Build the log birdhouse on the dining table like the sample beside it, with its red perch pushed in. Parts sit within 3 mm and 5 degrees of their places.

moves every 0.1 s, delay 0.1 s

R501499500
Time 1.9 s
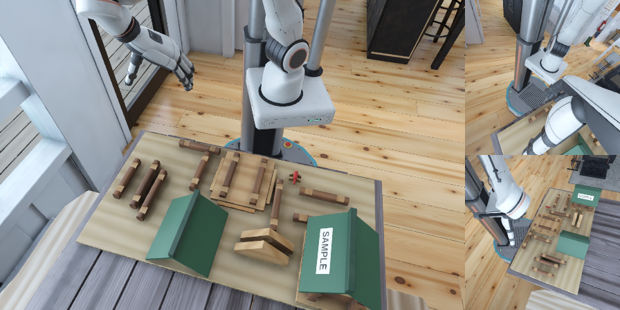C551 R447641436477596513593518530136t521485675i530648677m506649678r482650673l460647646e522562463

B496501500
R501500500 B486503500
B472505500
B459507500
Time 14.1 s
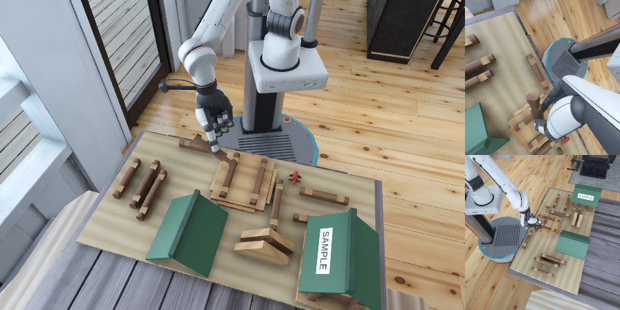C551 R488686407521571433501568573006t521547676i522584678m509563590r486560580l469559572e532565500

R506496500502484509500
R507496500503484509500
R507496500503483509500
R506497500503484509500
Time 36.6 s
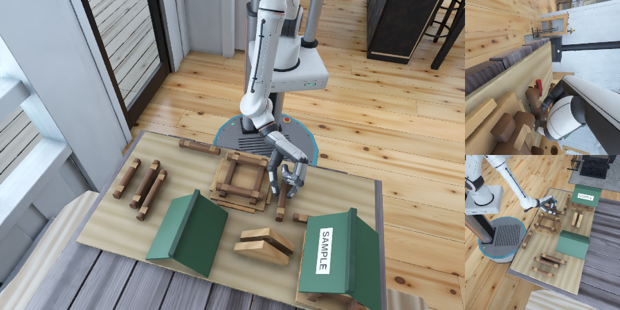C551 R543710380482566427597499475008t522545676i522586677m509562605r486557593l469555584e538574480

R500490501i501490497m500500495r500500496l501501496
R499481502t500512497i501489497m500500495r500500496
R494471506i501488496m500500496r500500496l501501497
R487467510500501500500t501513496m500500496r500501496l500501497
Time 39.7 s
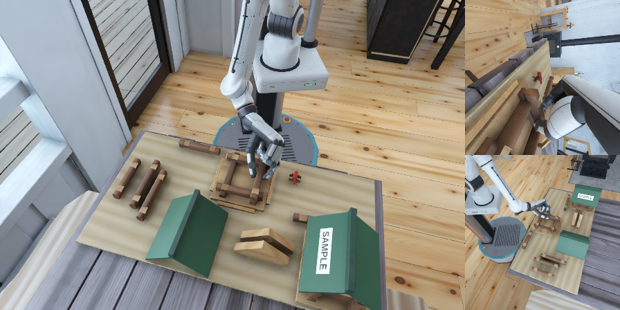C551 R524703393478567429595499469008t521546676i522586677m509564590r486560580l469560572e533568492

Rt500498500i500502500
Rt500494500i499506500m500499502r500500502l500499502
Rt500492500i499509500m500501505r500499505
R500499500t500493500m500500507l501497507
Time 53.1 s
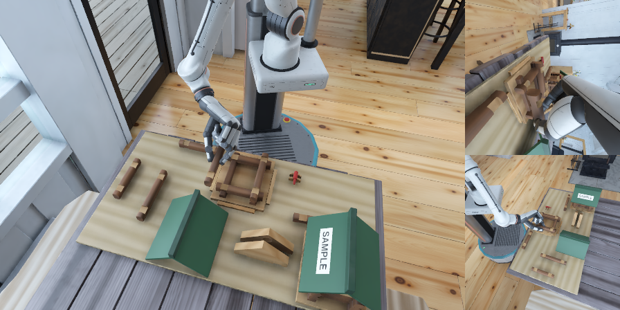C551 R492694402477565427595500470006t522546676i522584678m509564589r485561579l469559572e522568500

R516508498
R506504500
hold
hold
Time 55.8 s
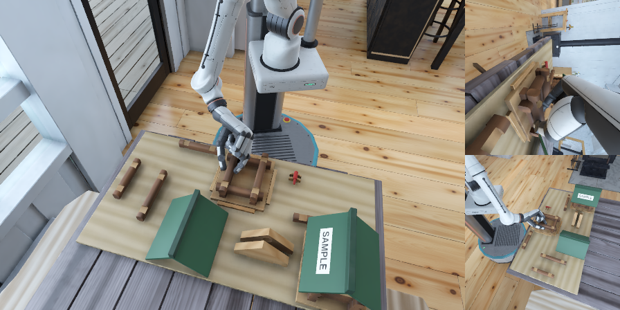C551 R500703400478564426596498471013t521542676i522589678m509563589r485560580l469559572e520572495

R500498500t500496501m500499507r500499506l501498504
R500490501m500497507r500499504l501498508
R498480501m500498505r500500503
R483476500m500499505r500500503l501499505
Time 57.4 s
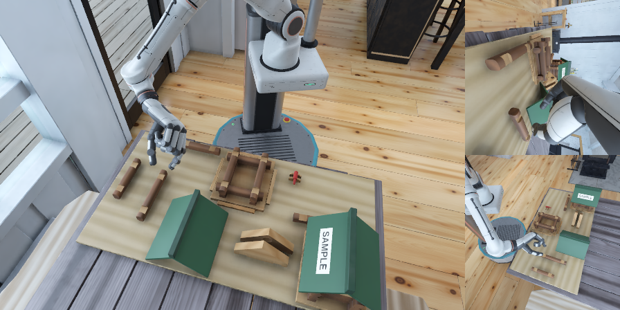C551 R444694400479563425596498472023t521535677i522598678m509561605r486557593l469555585e496589497

R463504499499501502500
R467505499
R467506499
R470507499
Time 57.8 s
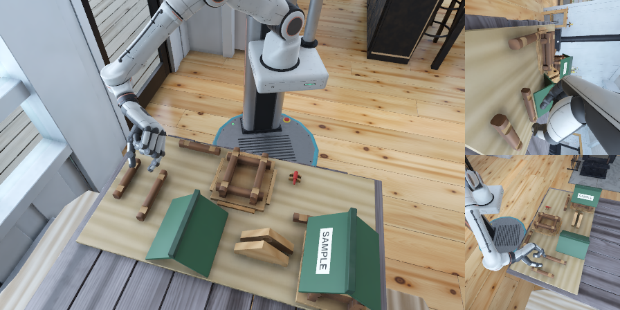C551 R427696400478562425596499472023t521535677i522598678m509561605r486557593l469555585e488600496

R473509499
R480510500
R487510500
R495505500
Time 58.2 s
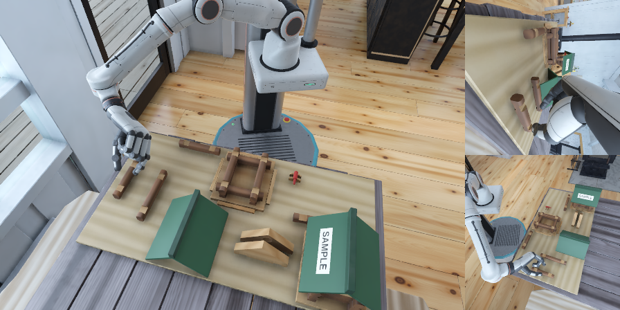C551 R415701400478562425596499472023t521535677i522598678m509561605r486557593l469555585e481613495

hold
hold
hold
hold
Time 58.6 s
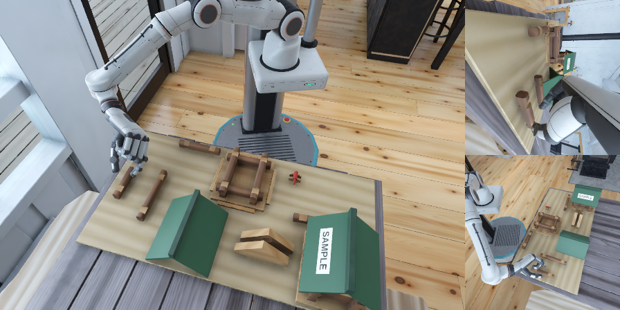C551 R414702400477562425596500471023t521535677i522598678m509561605r486557593l469555585e480615495

hold
R501499500
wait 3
R501506501
R502514501t500504500i499498500
R501518501499500500500i499496500
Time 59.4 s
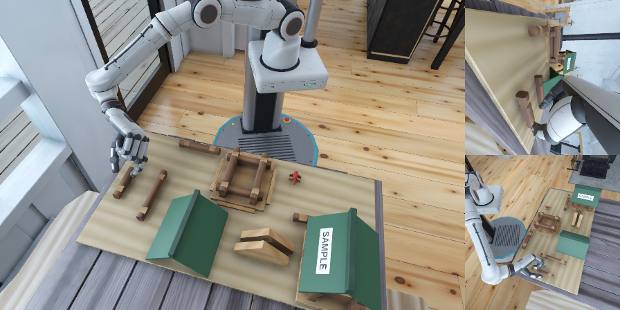C551 R414703400477562425596500471023t521535677i522598678m509561605r486557593l469555585e480615495

R501515500t501506500i500493500
R501511501t501509500i501489500
R501505501t500505500i501489500
Rt500504500i500495500
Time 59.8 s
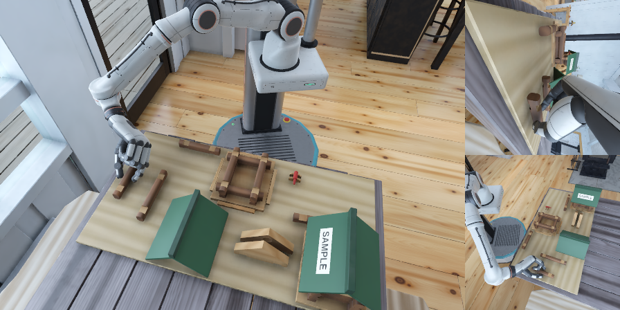C551 R414710399477561424596499471013t522542677i522592678m509561605r486557593l469555585e479620495

Rt500501499
Rt500507498i500495498m500500498r500500499l501501498
Rt501512496i502488496m500499495r500500496l501501496
Rt501514496i502486495
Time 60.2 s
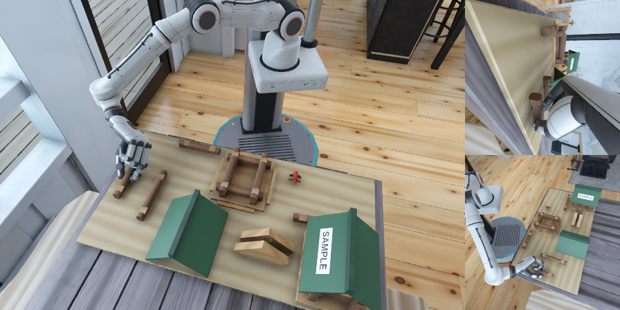C551 R414711400477561424596500471007t522546676i522586678m509562605r486557593l470555584e479620495

Ri502487496m500500495r500500496l501501496
R501498500m500500495r500500496l501501496
R501491500501502500500r500500496
R502482500502504499500m500500496r500501496l500501497
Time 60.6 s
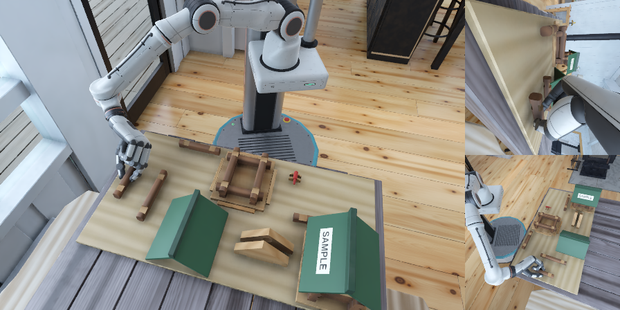C551 R414710400477561424596500471005t522547676i522585677m509562599r486557588l470557579e479620495

R506477499503508497500m500500496r500501496l500501497
R510478498505512494500
R514480497505514494500m500500496r499501496l500501497
R516482497505514494500
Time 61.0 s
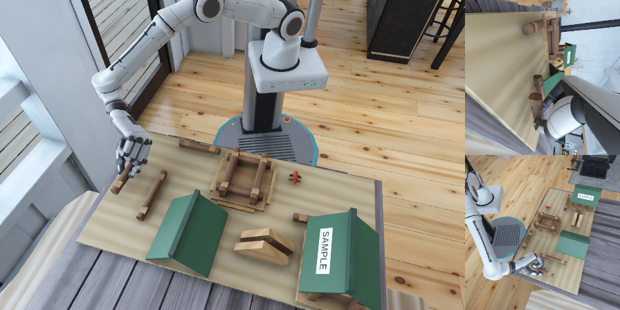C551 R416703399472566430592496460005t522547676i522585677m509562594r486558583l470558575e483608495

R520483496506514495500m500501497r499502498l500501498
R522484495506514495500
R525485495506514496500m500502498r500502499
R526488495505514497500
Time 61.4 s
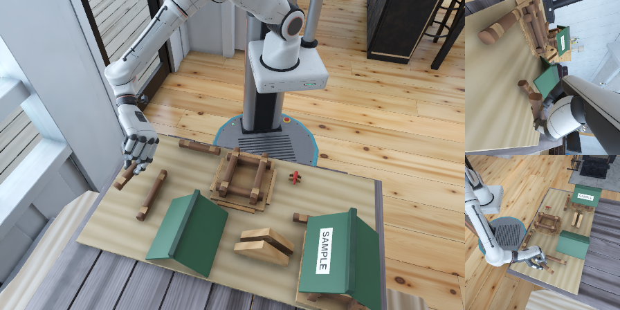C551 R423696397464574443580493440005t522547676i522585677m509562590r486559580l469559573e493593495

R529488494505514498500
R529489494505514499500
R529490494505513500500
R530491494505512500500
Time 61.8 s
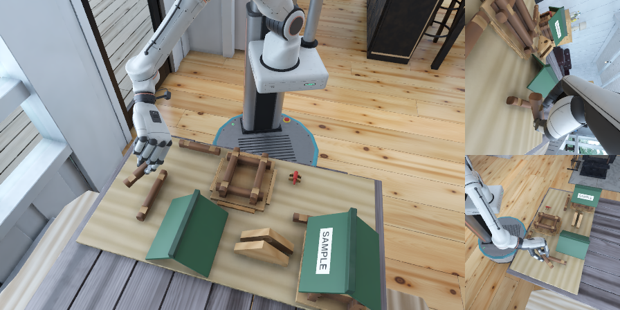C551 R434692395456579458565496424006t522547676i522585677m509564589r486560580l469559572e506581495

R530492494504512501500
R531492494503511502500
R531493494503511502500
R531494494503511502500
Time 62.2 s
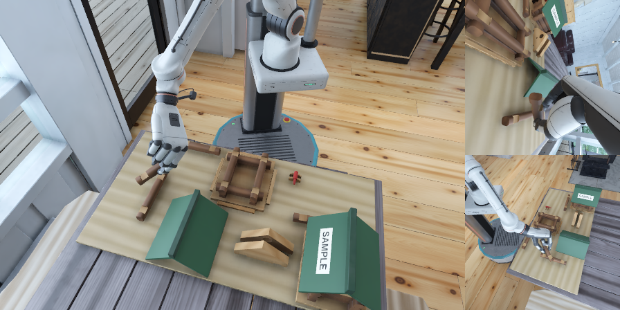C551 R446689392449581472550501413006t522547676i522585677m509564589r486560580l469559572e518572496

R531495493503510502500
R531496494503509503500
R531497494502509504500
R531496493502509504500
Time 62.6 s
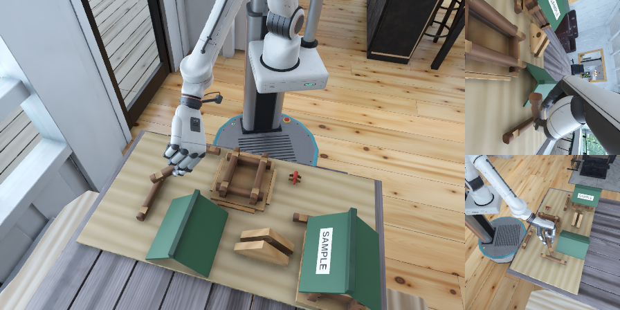C551 R457688390443581483537506407006t522547676i522585677m509564589r486560580l469559572e529568496

R532498494502509503500
R531498494501509504500
R531499494501509504500
R531498494500509505500
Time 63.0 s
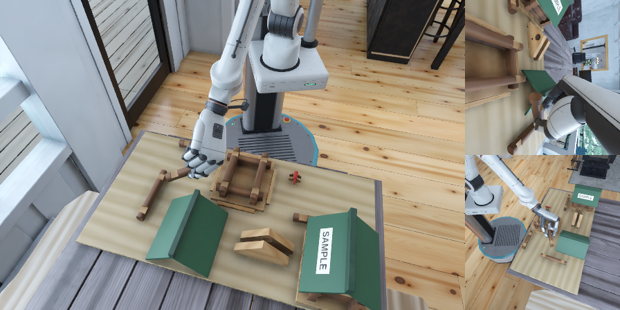C551 R472687387437578495521511403006t522547676i522585677m509564589r486560580l469559572e537566494

R530501495500508505500
R531501494500508505500
R530501494499509505500
R530502494499509505500
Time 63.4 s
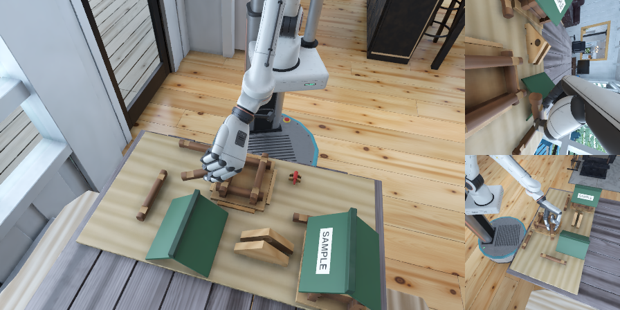C551 R484687384432573504508513401006t522547676i522585677m509564589r486560580l469559572e544567491

R528503494499509505500
R528504494498510505500
R527505495497510506500
R526507495497510506500
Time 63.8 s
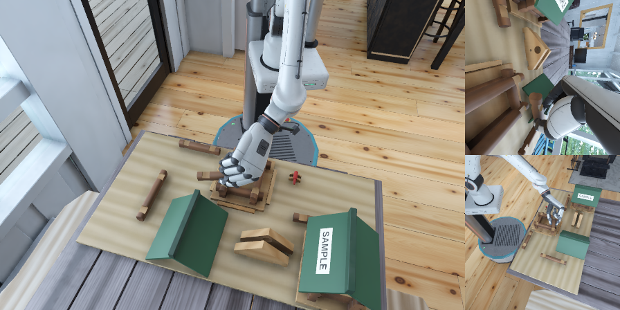C551 R496688381428568513492510401006t522547676i522585677m509564589r486560580l469559572e550570484

R524508495496511506500
R521509496495511506500
R515510498496508504500
R508510499498505503500
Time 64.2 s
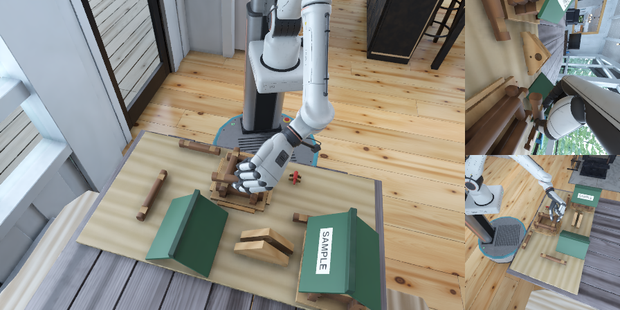C551 R507692379425563521475503403006t522547676i522585677m509564589r486560580l469559572e558576475

R503506500
hold
hold
hold
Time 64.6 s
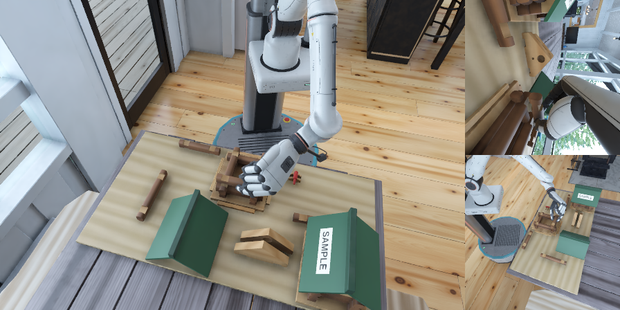C551 R509694379424561523471501404006t522547676i522585677m509564589r486560580l469559572e560579472

hold
hold
R499499501
R498499501
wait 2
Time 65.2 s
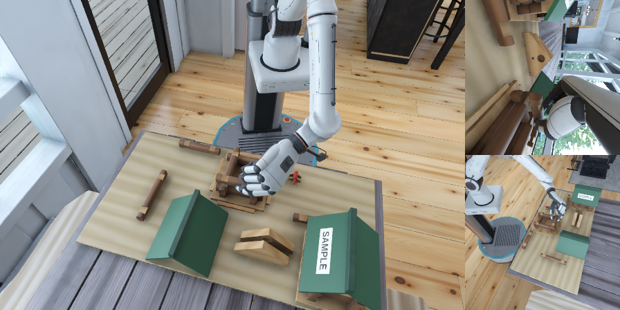C551 R509694379424561523471501404006t522547676i522585677m509564589r486560580l469559572e560579472

hold
R499503501498500500500
R499507502497500500500
R499508502
R499506502
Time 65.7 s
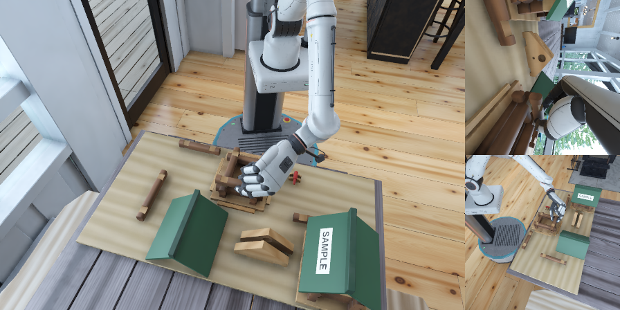C551 R508697379424561522471498404006t522547676i522585677m509564589r486560580l469559572e559580471

R499504501
R500504501
R500504500
R500503501
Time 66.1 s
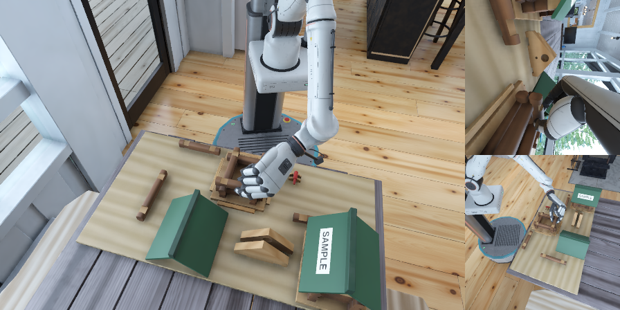C551 R508699379424561522471498404006t522547676i522585677m509564589r486560580l469559572e559581470

R500501501
R500500501
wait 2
R500500501500500499500t500507498i501494498
Rt501500500i500499500
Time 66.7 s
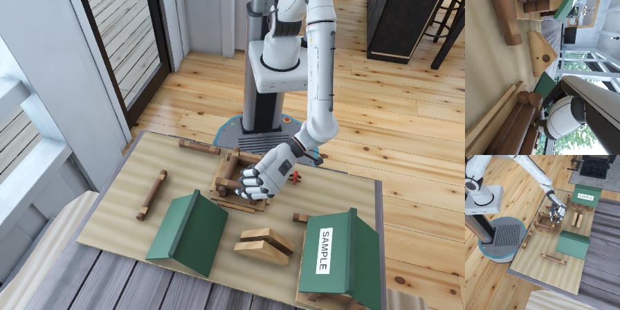C551 R508700379424561522471498404006t521547676i522585677m509564589r486560580l469559572e560582470

R499499501t500499500i500501500
R499498501t500498500i500501500
Rt500498500i500502500
Rt500497500i499503500
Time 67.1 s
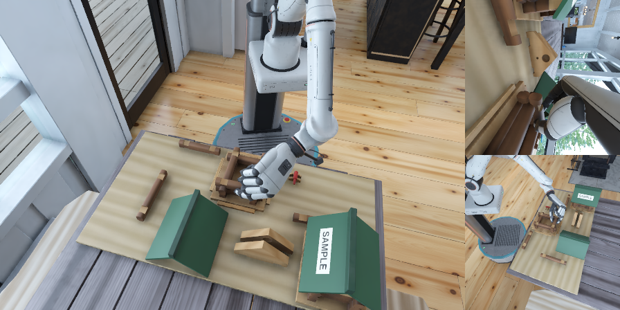C551 R508700379425562522471499404009t521545676i522587678m509564589r486560580l469559572e559581470

R500499501500499501500t500492500i499509500m500499506r500500504l501498503
Rt500492500i499509500r500498505l501496505
Ri500507500m500498511r500496506l500499506
R500498500m499500506r500498507l500499504
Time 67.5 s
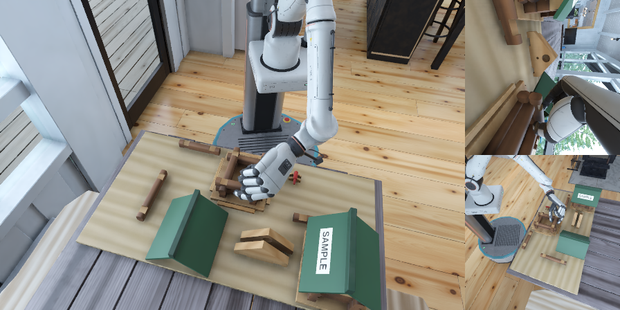C551 R508699379424561521472498404020t521538676i521595678m509563594r486560583l469557575e559581470

R500490501t500499500m499502505r500499506
R499481503499501500500m500500503r500500506l501500502
R491477513499501499500m500500503r500500503l500501504
R482479525500501498500m500500503r500500503l500500502
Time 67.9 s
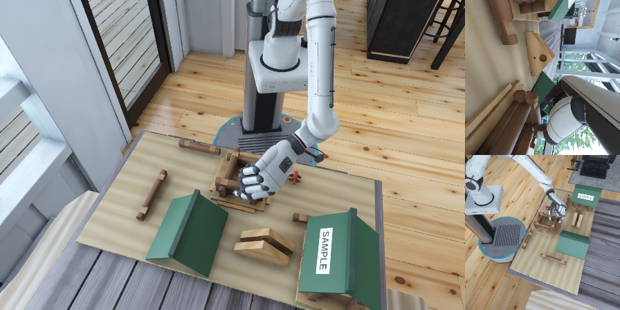C551 R508697379424561521472498404024t521536676i522598678m509563600r486557590l469556579e559579472

R474486535m500500503l500500502
R472493539500501498500l501499502
R471499540
R471501541500500499500m500500501
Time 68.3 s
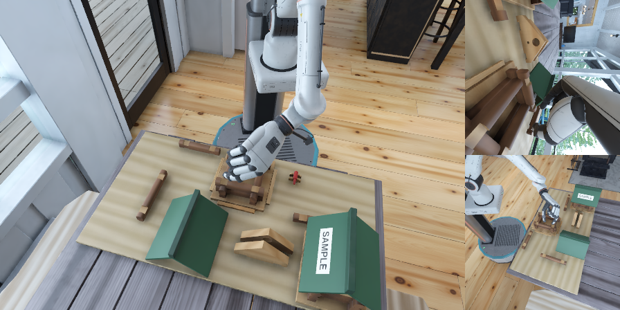C551 R499690393426563521471498404023t521536676i522598678m509562604r486557594l469556583e555570483

R471504540501500498500
R471506541
R471508540500501499500
R472510540500501499500
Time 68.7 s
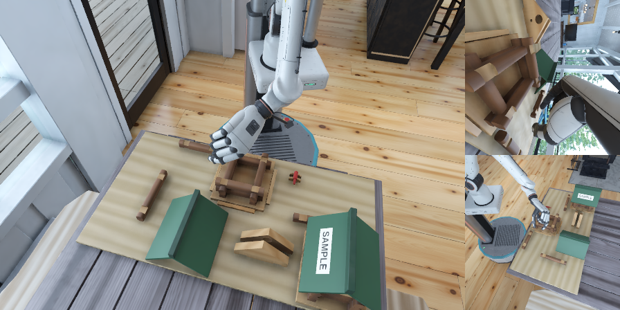C551 R487691410427565521471499404023t521536676i522598678m509562605r486557594l470556584e550565493

R473514538500501499500
R476518535500501499500
R483518524
R491515512
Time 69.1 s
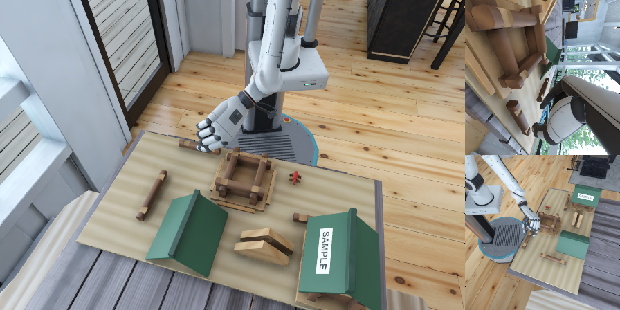C551 R476698427429567522470499404023t521536676i522598678m509562605r486557594l470556584e545563498

R497510505501500500500
hold
hold
hold
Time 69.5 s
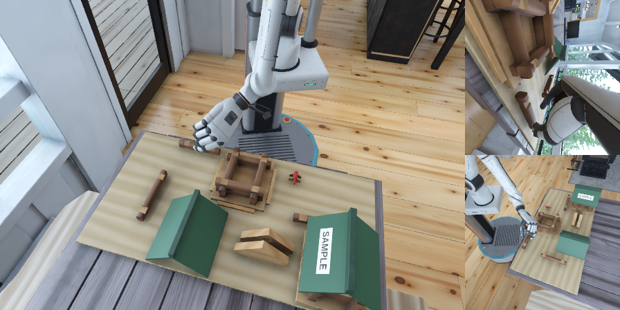C551 R474702430429567522471500404023t521536676i522598678m509562605r486557594l470556584e543564496

hold
R500507499
R499514499t501501500i500498500
R499517500i500499500
R500514500499500500500t501505499i500495499m500500498r500501498l500500499
